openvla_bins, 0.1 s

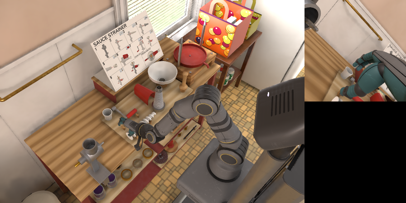R -132 134 1262, -37 35 86, -65 -76 3, 55, tips 13 6 105, 18 73 106, 3 73 105. Base. Camera 1220, 1 -63 -78

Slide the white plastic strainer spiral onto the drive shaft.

141 123 139 128 130 126 176 128 128 128 128 128 128 128 128 128 128 128 128
